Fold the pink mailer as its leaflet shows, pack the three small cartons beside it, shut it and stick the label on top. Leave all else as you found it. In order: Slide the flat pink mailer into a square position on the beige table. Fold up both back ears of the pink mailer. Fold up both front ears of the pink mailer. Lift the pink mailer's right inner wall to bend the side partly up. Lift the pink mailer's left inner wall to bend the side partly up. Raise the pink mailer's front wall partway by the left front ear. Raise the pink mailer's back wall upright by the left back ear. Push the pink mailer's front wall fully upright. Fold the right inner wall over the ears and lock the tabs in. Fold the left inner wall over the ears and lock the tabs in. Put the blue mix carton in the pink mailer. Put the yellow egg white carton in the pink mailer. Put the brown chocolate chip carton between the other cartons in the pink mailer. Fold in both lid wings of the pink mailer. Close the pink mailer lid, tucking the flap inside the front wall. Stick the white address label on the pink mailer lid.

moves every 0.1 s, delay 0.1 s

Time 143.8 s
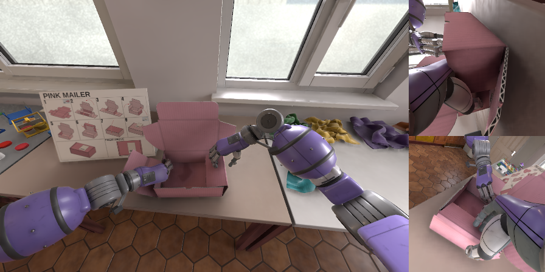C543 R518607325491600501401491494039t515519624i521574625m504571625r488575621e587581272 L459620330498556583400503496000t513460623i521448624m504447624r488447621e386569240 E500543

Rm500502500
R499500500500500501500m500503500
R499502500500502506500m500503500 L498508498
R499504500499503512500 L498509497499500500500
R498505499499503515500m500502500 L498510497
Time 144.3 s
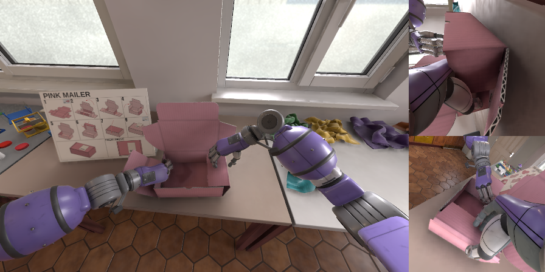C543 R517607325487599501401487496040t515519624i521574625m504574625r488575621e587582271 L459620329498557582400503496000t513460623i521448624m504447624r488447621e386569240 E500543

R497505499500503515500m500502501 L498510497499500500500
R497505499500503512500t500501500m500501501 L497510497498500500500
R495504499499503510500 L497510497
R492503499500502504500t500502500m500499500
R490503499500500498500
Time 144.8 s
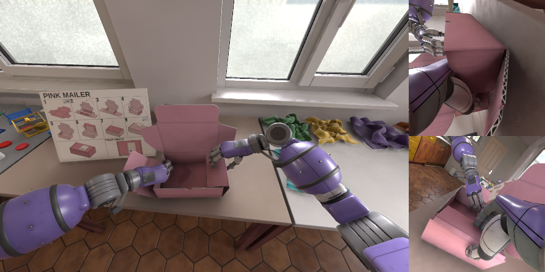C543 R515609324463593501407463501043t515518624i521574625m504576626r488575621e587588263 L459620329498559580400503496000t512459623i521448625m504447624r488447621e385568241 E500543

R493502499500500497500
Rt500503500
hold
L498509498500500500500
R499501501500500499500
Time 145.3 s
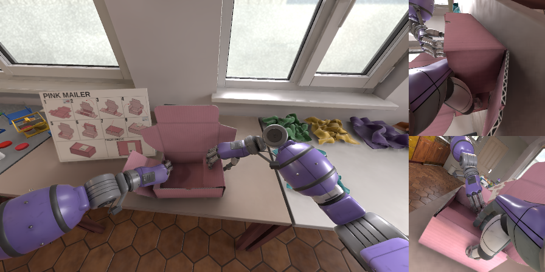C543 R513610323465594501406465502042t515518624i521574625m504575626r488575621e586588263 L459620329498560580400503496000t512459623i521448625m504447624r488447621e385568241 E500543

R497502500499499495500
R495502499499499491500t501502500
R494502499499500489500t501502500m500499499
R494503499499500488500
R495507499500500486500
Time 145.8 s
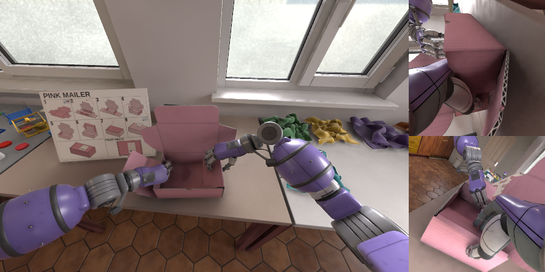C543 R512610323476597500403476502041t515519624i521574625m504575625r488575621e586586266 L459620328498560580400503496000t512459623i521448625m504447624r488447621e385568241 E500543

R496510498500500484500
R498513498499500487500
R501514498499500491500t501502500m500500501
R502510499
Rt501502500
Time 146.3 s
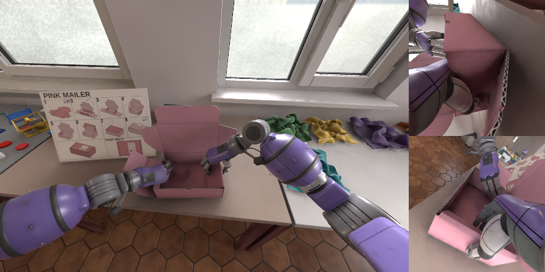C543 R512616322499600499400499502041t515519624i521574625m504575625r488575621e583584271 L459621328499560580400503496000t512459623i521448625m504447624r488447621e385567241 E500543

hold
hold
R502504500500500498500t500501500i500496500r500495500
R503507500500500496500
R504509500500500495500t500501500i499500500m500499500r500495500
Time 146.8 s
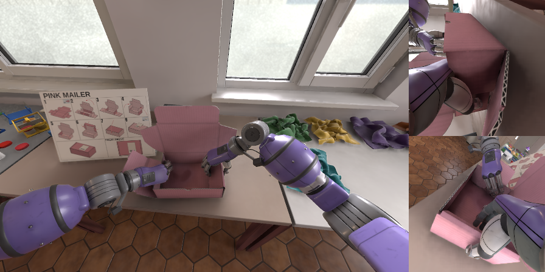C543 R512617322501600499400501502039t515520625i521574625m504575625r488574621e583584271 L459621328499560580400503496000t512459623i521448625m504447624r488447621e385567241 E500543

R503508499500500495500t500508499i500498500m500498500
R503506500500500498500r500499500
R503504500500500501500t500507498i500497499m500497499
R504504500500501502500t500505499i500497499m500496499
R503503500500500503500i500497499
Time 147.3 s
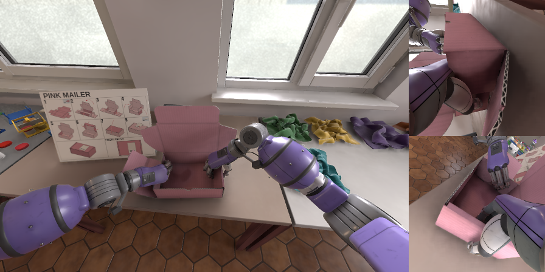C543 R514621321506600500400506502029t516528623i521571625m504573625r488570621e583584271 L459620328499560580400503496000t512459623i521448625m504447624r488447621e385567241 E500543

R502502501500500505500t500503500i500497500
R502501501500500507500t500504500i500496500m500498500r500499500
R503500500500500507500t500505499i500496500m500497500
R503499501500500508500t500506498i500494499m500496499r500499500
R503499501500500508500t500506498i500493499m500495499r500499500
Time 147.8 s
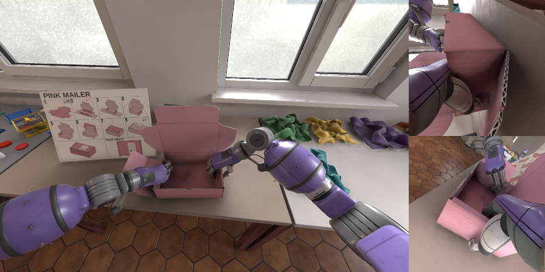C543 R515621321496600500400496502020t516534623i521568625m504569625r488569621e586586267 L459620328499560580400503496000t512459623i521448625m504447624r488447621e385567241 E500543

R503499500500500508500t500506498r500499500
R502499500500500508500t500506499i500494499m500497500r500498500 L498509499
R502500500500500508500t501506499i500494499m500497500
R501500501t501507498i499494498m500496499r500498500
Rt501508497i499493498m500496499r500498500
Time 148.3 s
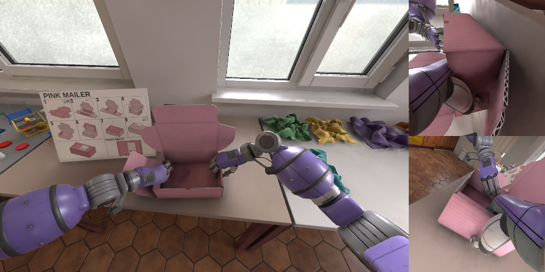C543 R516621321481598500402481502008t516540621i521562624m504564624r488567621e588588263 L459621328499560580400503496000t512459623i521447625m504447624r488447621e385567241 E500543

R499500501500500500500t501509497i499492498m500496499
Rt501510497i500492498r500498500
R499500500500500499500t501512496i500492497m500496499r500498499
R498501501500500494500t501514495i500491497m500495499r500498499
R497503501500500488500t502515494i500490496r500498500
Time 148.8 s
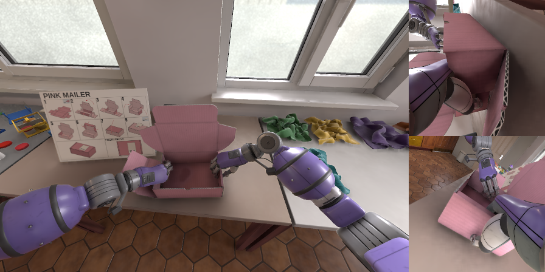C543 R516621321480598500402480502005t516541621i521560624m504561624r488564621e588588263 L458621328499560580400503496000t512459623i521447625m504447624r488447621e385567241 E500543

R496503501500500485500t502516493i500489496m501494498r500499500
R496503501499500484500t502518492i499488496r500499500
R496503501499500484500t502520491i499488496m500494498r500498500
R496504501499500484500t502521490i499488496
R497506501500500484500t503523489i499487495m500494498r500498500
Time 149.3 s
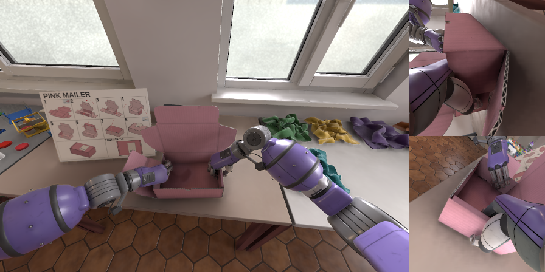C543 R516622321506600499400506502004t516540622i521559624m504560624r488562621e584584270 L459621328499560580400503496000t512459623i521447625m504447624r488447621e385567241 E500543

R498507501500500485500t503525488r500497499
R499507501499500490500
Rt503528486
hold
hold
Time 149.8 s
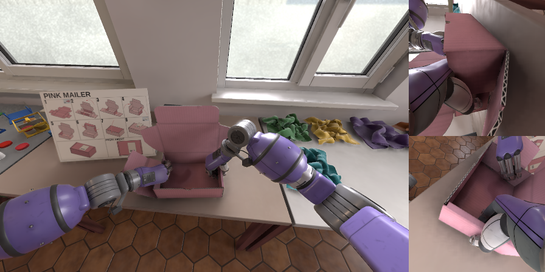C543 R515622322526597499403526501005t516539623i520557623m504559623r488560620e579582276 L459621329498560580400503496000t512459623i521447625m504447624r488447621e385568241 E500543

R502506500507499505500
R502506499514499510500
R503505497517499512500
R502505498517498512500
R502506498519497511500
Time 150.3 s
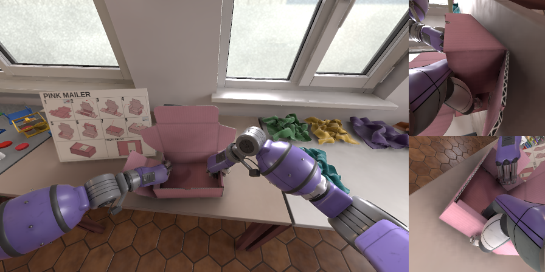C543 R515622322514598516401513503004t515539623i520558624m504559624r488560620e586585268 L458621329498560580400503496000t512459623i521447625m504447624r488447621e385568241 E500543

R502507498520497509500
R501507498520497508500
R501507498520497507500
R501507499515498504500
R500508500511499501500
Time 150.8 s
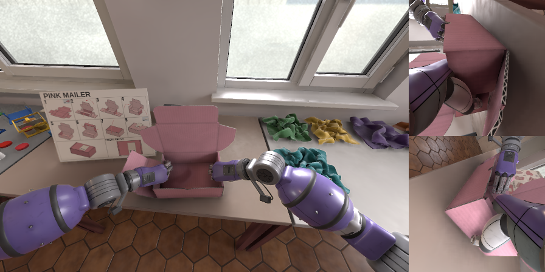C543 R516622321496587549400495499004t514540622i520558624m504560625r487561621e596588252 L458621329498560580400503496000t512459623i521447625m504447624r488447621e385568241 E500543

R500508500509500500500
R500509500508500500500t506527486m500493497
hold
Rt504525487i500485494m500492496
R500509500504499500500
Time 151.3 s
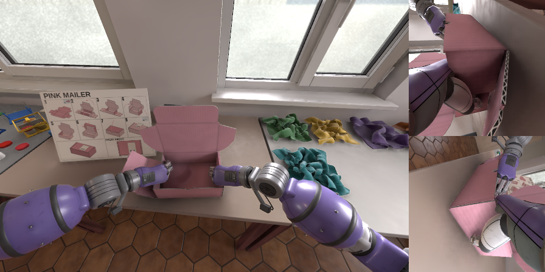C543 R516622321494580560400494499004t515540622i520558624m504560625r487561621e598589247 L459621329498560580400503496000t512459623i521447625m504447624r488447621e385568241 E500543

hold
hold
R500511500505499500500
R500512500507499500500
R501514500508499499500
R501515500
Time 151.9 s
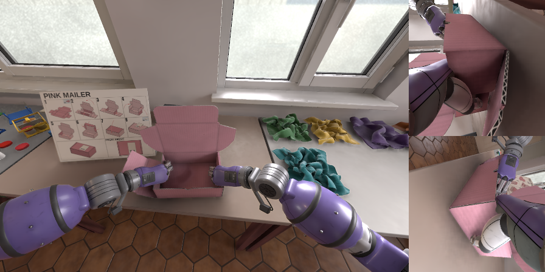C543 R515622322494579561400494499004t515539622i521557624m504559624r488560621e598589247 L459621329498560580400503496000t512459623i521447625m504447624r488447621e385568241 E500543

R501515500507499500500
hold
hold
hold
R500508502505498500500t504521491i500489496m501494498
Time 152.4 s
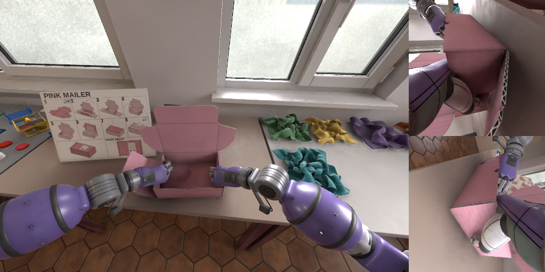C543 R515623322494579562400494499004t514539622i521557624m504559624r488560621e597589246 L459621329498560580400503496000t512459623i521447625m504447624r488447621e385568241 E500543

R500503504502497499500t501508497i500496499m500498499r500499500
R499499505495498499500t500499500i499500500m500501500r500501500
R499497505486501498500t500499500i499501500r500502500
R499496505481501497500t500498500i500501500m500502500r500502500
R500498505479501496500t500498500i500502500m500502500r500503500
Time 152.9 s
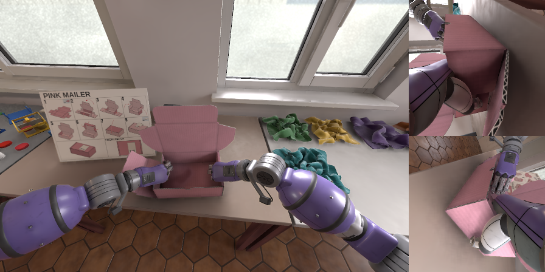C543 R515622322497588548400497499008t515537623i520559624m504560625r488562621e596588252 L459620328498560580400503496000t513459623i521447625m504447624r488448621e385568241 E500543

R500499504478501496500t500494500i500505500m500505500r500505500
R500499504477501496500t500487501i500514500m500511500r500511501
R499499504477501497500t500487501i500514500
R499499504478500497500t500490502i500508501
R499500502486500498500i500501501
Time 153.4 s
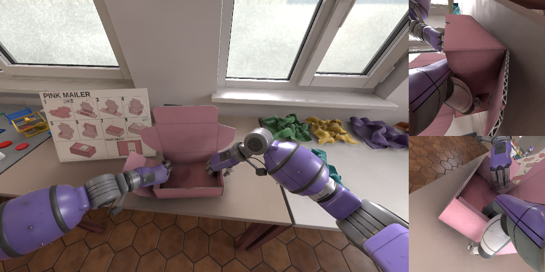C543 R515621322504600508400504500034t514524623i521574625m504572625r487573622e588584268 L459621328498560580400503496000t513459623i521447625m504447624r488448621e385568241 E500543

Rm500501501
Rt501499500
hold
R500501501
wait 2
R501501501
hold
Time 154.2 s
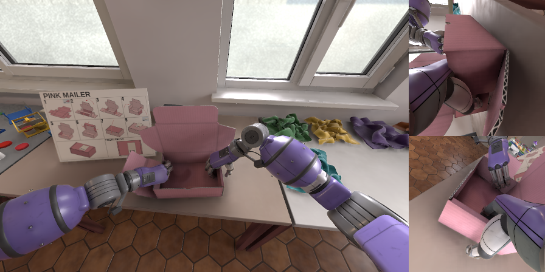C543 R515621322505600500400505500038t515520625i521573626m504573626r487574622e585582272 L459621328498560580400503496000t513459623i521447625m504447624r488448621e385568241 E500543

R500501501
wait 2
Rt500494500i500506500m500506500r500506500
Rt500489500i500511500m500511500r500511500
Rt500484500i500516500m500516500r500514500
Rt500483500i500517500m500517500r500517500
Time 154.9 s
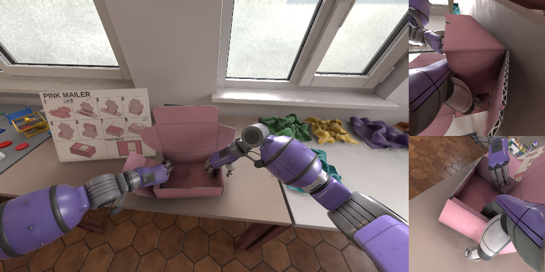C543 R516621322505600500400505500059t515510625i521584626m504584626r487584622e585582272 L459621328498560580400503496000t513459623i521447625m504447624r488448621e385568241 E500543

Rt500482500i500517500m500517500r500515499
Rt500483498i500516498m500517499r500514500
Rt500483495i500516495m500517496r500516497
Rt500483493i500516492m500514494r500515495
Rt502482490i500519488m500518489r500520489
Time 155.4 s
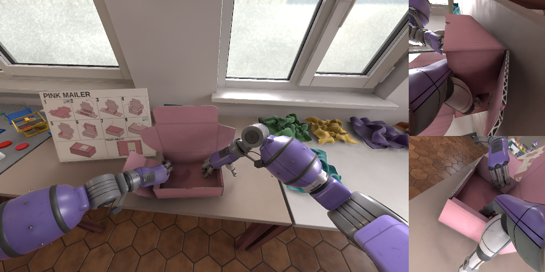C543 R516621322505600500400505500096t515482621i521608623m504611622r487609619e585582272 L459621328498560580400503496000t513459623i521447625m504447624r488448621e385568241 E500543

Rt499483488i500520486m500515489r500519487
Rt498488490i500513489
Rt499493493i501508492m500509493r500509493
Rt500497496
hold
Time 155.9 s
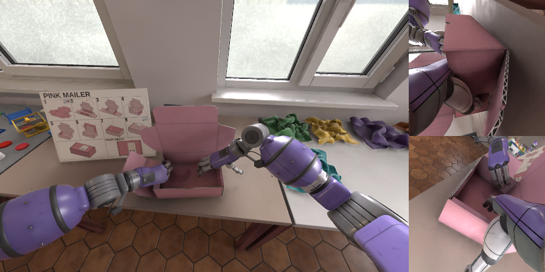C543 R516621322505600500400505500096t514465608i521629608m503628610r487630605e585582272 L459621328498560580400503496000t513459623i521447625m504447624r488448621e385568241 E500543

R501502501501500501500i500501499
R505508500506501504500
R508513500509503506500
R507514500507502503500
R503514500
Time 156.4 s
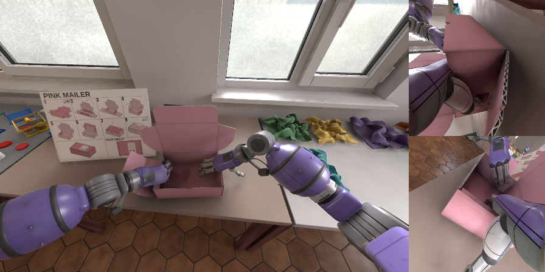C543 R518625323500600508400500503096t515464606i521630607m503631608r487631604e588584267 L459621328498560580400503496000t513459623i521447625m504447624r488448621e385568241 E500543

R501514500501500497500
R503517500500501496500
hold
R503516499499500497500
hold
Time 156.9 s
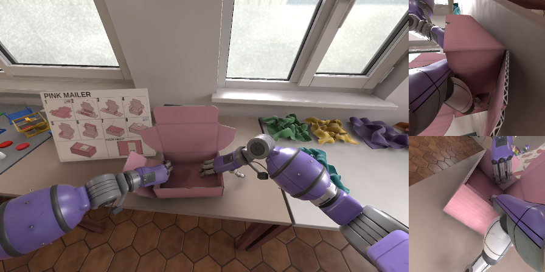C543 R518627323501599510400501504096t515464606i521630607m503631608r487631604e589585266 L459621329498560580400503496000t513459623i521447625m504447624r488447621e385568242 E500543

hold
Rm501499501
hold
L497508500t504478490i499512494m500506497r500503499
R506510500499500497500 L496505500499500500500t501493498i500504499m500502499r500501500
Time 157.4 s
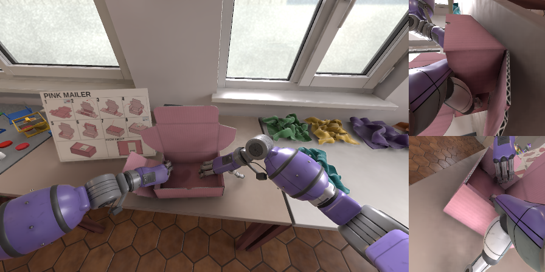C543 R518628323503599510400502503096t515464606i521630607m504631607r487631604e588585266 L459621328498560580400503495000t513459623i521447625m504447624r488447621e385568241 E500543

R507508500499500495500 L496502499498499500500t500501500i500499500m500499500r500499500
R508506500499500494500m501498502 L496499500498499500500t500501500i500499500m500499500r500499500
R508505500499501494500i499499501m501496503 L497496500497499500500t501501500i500498500m500498500r500498499
Ri499498502 L498494499490500500500t501501500i500497500m500498500r500498500
Rm500493505 L499493497484500499500t501506500i500493500m500494500r500492500
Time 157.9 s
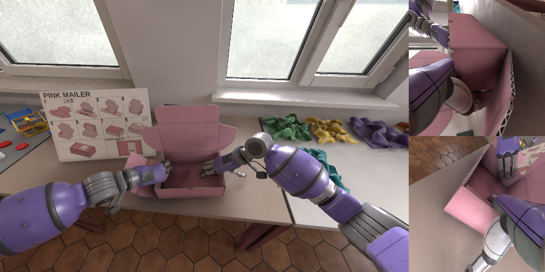C543 R519627323508599511400508504096t515464606i521632605m504635605r487631604e589584266 L458620327496565576400502493002t512462624i521445625m504444625r488443622e385566241 E500543

Ri499497503m500492505 L499492496481500499500t502512500i500488500m500488500r500492499
Ri499496503m500491506 L500491495480500499500t502516501i500484501m500486500r501486499
L499482495478500499500t501518500i500483500m500485500r500487500
Rm500491506 L499473495475500499500m500488500r500488501
Ri500496502m500491506 L500469495473500499500t500507500r499492500
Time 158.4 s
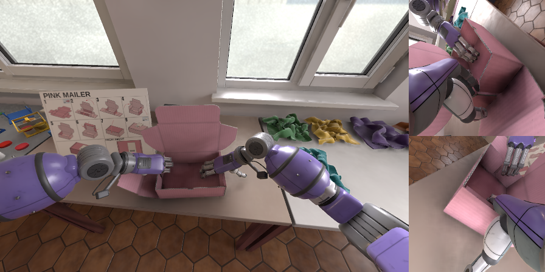C543 R520627323507599510400507504096t515464606i521630607m504633606r487631604e589584266 L457612323497590543400501492044t514483624i521424625m504424625r488425622e383553252 E500543

Rm501490506 L498467495474501497500
L489465492479501493500
Rm501489506 L480461489483501489500
L474461487486501486500
Rm500488506 L469465488489500485500
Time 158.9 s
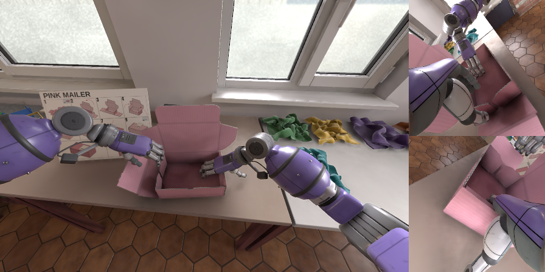C543 R519627323507599511400506504096t515464606i521629607m504633607r487631604e589584266 L451594317510599510401511493049t514485624i521422625m504421625r487421621e383548254 E500543

L460481491494495485500
L452497493499489486500
L448504494502486487500
Ri500499502m501488507 L448507495502486487500
Ri501499501 L450515495503487487500
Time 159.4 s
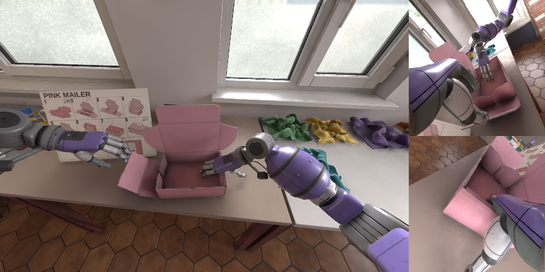C543 R520627323507599511400506504096t515464606i520629607m503632607r487631604e589585266 L429588313535593510409536478049t514485624i521422625m504421625r487421621e376540238 E500543

Rm501488507 L456522496503489488500
L472521498502493492500
Rm501487506 L490517500501498496500
Ri501500500 L497516501501499498500e502512501
Rm501487506 L497515500501499498500e501514501
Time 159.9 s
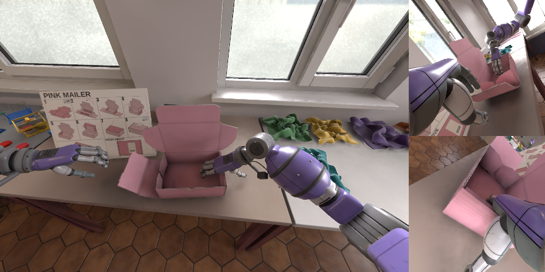C543 R519627323506599511400506504096t515464606i521628608m504631608r487631604e589585266 L414597311547586519420551469049t514485624i521422625m504421625r487421621e375538232 E500543

R503507499i500501500 L496516499501499498500e502515499
L496515500501499498500
L496512500500499498500
L499507500500500499500
Ri500501499
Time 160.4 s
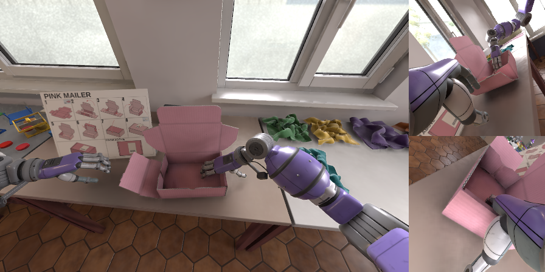C543 R519627323506599511400506504096t515464606i521629608m504629608r487631604e589585266 L412604311551584521423555468049t514485624i521422625m504421625r487421621e376546232 E500543

hold
Rm501490506
hold
hold
Rm501491506 L500500501
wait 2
Rm501491505 L514519501501500497500e504521500
L528534502502501495500e510541500
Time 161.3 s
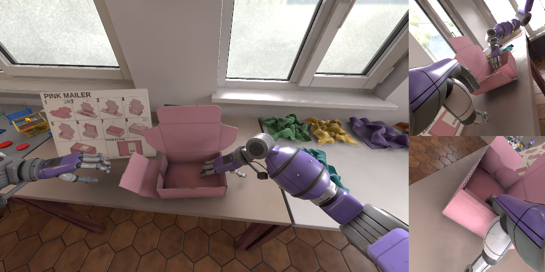C543 R520627323506599511400506504096t515464606i521630607m504630609r487631604e589585266 L412605311550584521422555469049t514485624i521422625m504421625r487421621e376546232 E500543

L536526504501506496500e513542504
L538504508501511498500e514533511
L543495510500514498500e516530519
Rm501492505 L545492511500515497500
L543490512501514496500
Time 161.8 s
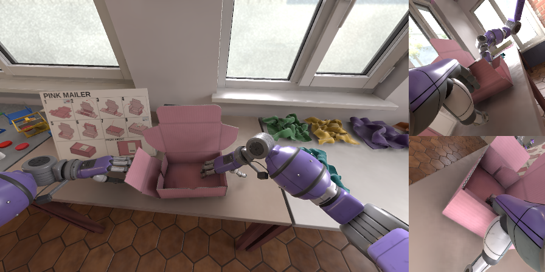C543 R520627323506599511400506504096t515464606i521630607m504630608r487631604e589584266 L433611314559580513422560483049t514485624i521422625m504421625r487421621e383565237 E500543

L540488511501511496500
Rm501492505 L539491509500506497500m500500501
L536495507500502500500
L529500505500500506500
Rm501493505 L519503504499500512500i499498501e498491508
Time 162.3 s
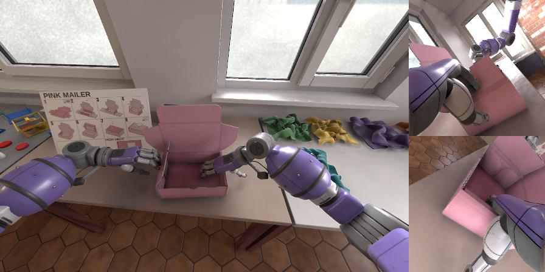C543 R520627323506599511400506504096t515464606i521630607m504629608r487631604e589584266 L454607319563578505422563494047t514485624i521424625m504423625r487421621e391573248 E500543

L516506502499500514500i499497501m500497500
Rm502495504 L516507501499500514500i500498501
Rm502496504 L517507501498500515500m499495502
L515506501498500517500m499497502
Rm502496503 L510505501499499517500i500501499
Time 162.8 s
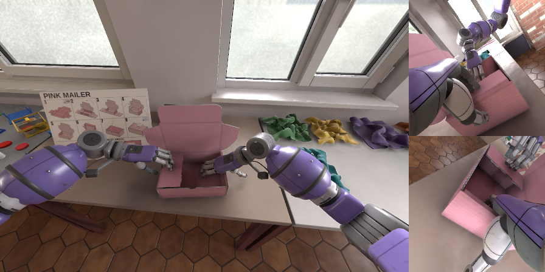C543 R520627323506599511400506504096t515464606i521630607m504628609r487631604e589584266 L462609320540591503409540493050t514485624i521420626m504420625r487421621e391569253 E500543

Rm502497503 L505505501499499515500
L502506501499500514500
Rm502497503 L502508501499501515500
Rm502498503 L500512501498500516500m501501500
L498516501498500516500
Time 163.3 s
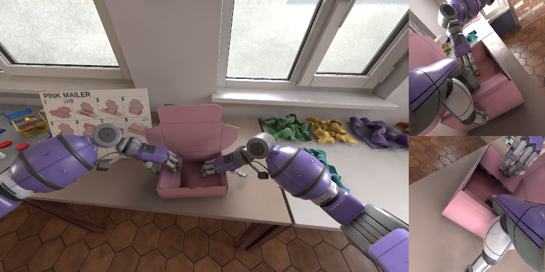C543 R520627323506599511400506505096t515464606i521630607m504629609r487631604e589584266 L464612320513599501401513492050t514485624i521422625m503419626r487421621e392566259 E500543

L498512501499500511500i500500501m501502500
Lm500502499
Rm501497503 Lm500502499
hold
hold
